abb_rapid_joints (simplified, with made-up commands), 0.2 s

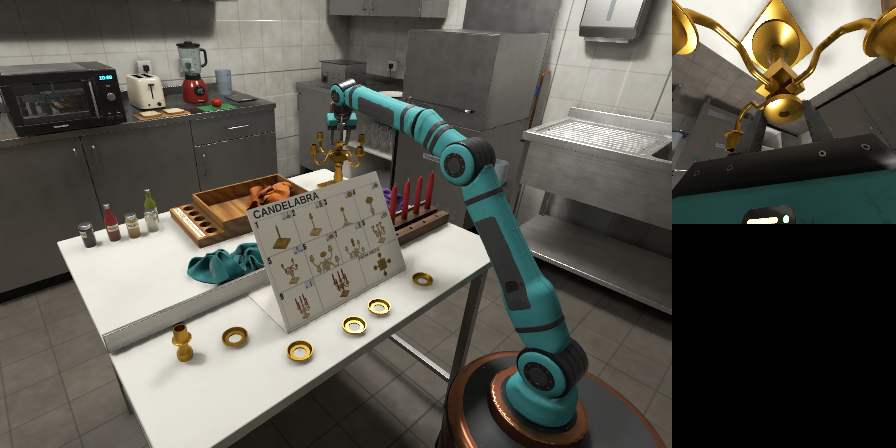R joints 14 33 50 -12 75 30, 1007 -290 208, 30 -28 -91, 69 73 0, 51. Base. Camera 83 970 663, 52 -71 -47, -80 -60 2
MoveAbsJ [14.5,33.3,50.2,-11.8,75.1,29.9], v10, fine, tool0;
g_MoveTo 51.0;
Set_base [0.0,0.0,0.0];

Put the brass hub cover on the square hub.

MoveAbsJ [14.5,33.1,51.2,-11.8,74.3,30.1], v30, fine, tool0;
g_MoveTo 41.2;
Set_base [0.1,0.2,0.0];
